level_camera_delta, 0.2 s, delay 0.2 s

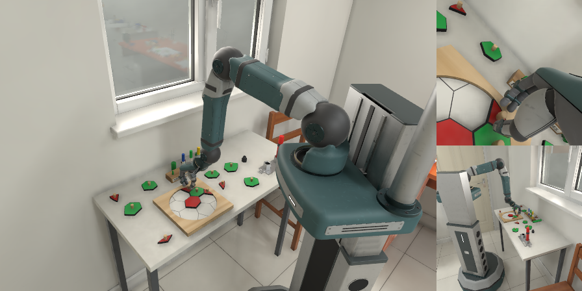R -94 817 1001, 1 100 0, -73 0 69, 24, tips 15 27 125, 24 65 126, 7 66 126. Base. Camera 859, 2 52 85, 100 -4 0

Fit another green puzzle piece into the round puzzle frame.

R530452539494511495503t500499500i500502500m500501500 B500500500
